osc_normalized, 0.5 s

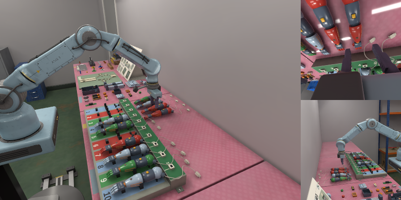R 690 -21 59, -2 0 -100, 2 -100 0, 48. Base. Camera 360 -822 492, 33 84 -44, 92 -38 -3

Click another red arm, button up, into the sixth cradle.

[0.292, 0.020, -0.167, 0.009, -0.016, 0.002, -0.33, 0.000, 0.000, 0.000]
